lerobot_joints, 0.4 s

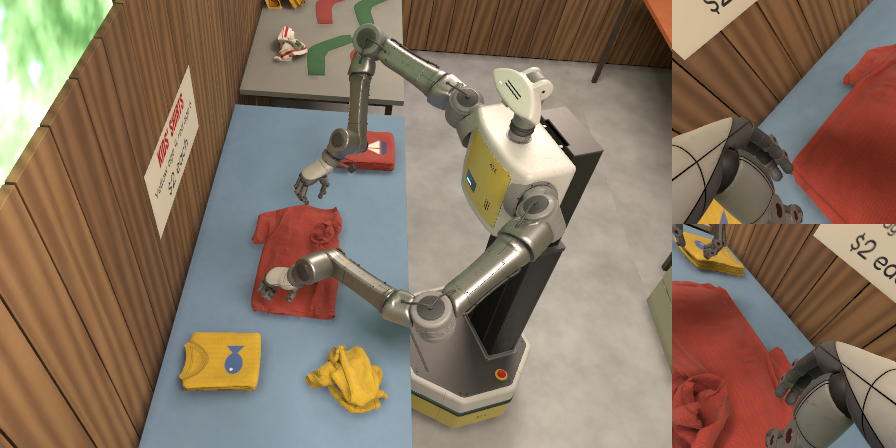R joints 82 80 -122 129 13 -43 105, 549 -307 121, 0 0 -100, 100 9 0, 36, tips 14 25 134, 25 77 135, 7 77 135, -11 77 131. L joints 65 37 -72 87 57 -49 29, 743 48 111, 0 1 -100, -76 65 1, 36, tips 14 -25 134, 25 -76 135, 7 -77 135, -11 -77 131. Torso joints 742. Base. Camera 946 1076 1590, -22 -63 -74, -96 29 4
{"right_j1.pos": 82.1, "right_j2.pos": 80.4, "right_j3.pos": -122.2, "right_j4.pos": 129.0, "right_j5.pos": 12.7, "right_j6.pos": -43.2, "right_j7.pos": 104.6, "right_grip.pos": 35, "right_thumb_x.pos": 14.3, "right_thumb_y.pos": 24.6, "right_thumb_z.pos": 134.0, "right_index_x.pos": 24.8, "right_index_y.pos": 76.5, "right_index_z.pos": 135.2, "right_middle_x.pos": 6.6, "right_middle_y.pos": 76.8, "right_middle_z.pos": 135.2, "right_ring_x.pos": -11.3, "right_ring_y.pos": 77.2, "right_ring_z.pos": 131.1, "left_j1.pos": 65.4, "left_j2.pos": 37.2, "left_j3.pos": -72.2, "left_j4.pos": 87.2, "left_j5.pos": 56.6, "left_j6.pos": -48.5, "left_j7.pos": 29.4, "left_grip.pos": 35, "left_thumb_x.pos": 14.3, "left_thumb_y.pos": -24.7, "left_thumb_z.pos": 134.4, "left_index_x.pos": 25.3, "left_index_y.pos": -76.5, "left_index_z.pos": 135.0, "left_middle_x.pos": 6.6, "left_middle_y.pos": -77.1, "left_middle_z.pos": 135.4, "left_ring_x.pos": -11.1, "left_ring_y.pos": -77.4, "left_ring_z.pos": 131.5, "t1.pos": 742.3, "forward.pos": 0.0, "left.pos": 0.0, "turn_left.pos": 0.0}

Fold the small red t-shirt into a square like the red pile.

{"right_j1.pos": 81.8, "right_j2.pos": 79.5, "right_j3.pos": -121.7, "right_j4.pos": 130.0, "right_j5.pos": 12.8, "right_j6.pos": -45.5, "right_j7.pos": 105.9, "right_grip.pos": 34, "right_thumb_x.pos": 14.1, "right_thumb_y.pos": 24.4, "right_thumb_z.pos": 134.0, "right_index_x.pos": 24.8, "right_index_y.pos": 76.4, "right_index_z.pos": 135.2, "right_middle_x.pos": 6.7, "right_middle_y.pos": 76.7, "right_middle_z.pos": 135.1, "right_ring_x.pos": -11.3, "right_ring_y.pos": 77.4, "right_ring_z.pos": 131.2, "left_j1.pos": 65.3, "left_j2.pos": 37.2, "left_j3.pos": -72.2, "left_j4.pos": 87.2, "left_j5.pos": 56.4, "left_j6.pos": -48.5, "left_j7.pos": 29.4, "left_grip.pos": 35, "left_thumb_x.pos": 14.1, "left_thumb_y.pos": -24.2, "left_thumb_z.pos": 134.4, "left_index_x.pos": 25.3, "left_index_y.pos": -76.4, "left_index_z.pos": 135.1, "left_middle_x.pos": 6.1, "left_middle_y.pos": -77.2, "left_middle_z.pos": 135.7, "left_ring_x.pos": -11.0, "left_ring_y.pos": -76.6, "left_ring_z.pos": 131.2, "t1.pos": 742.3, "forward.pos": 0.0, "left.pos": 0.0, "turn_left.pos": 0.0}
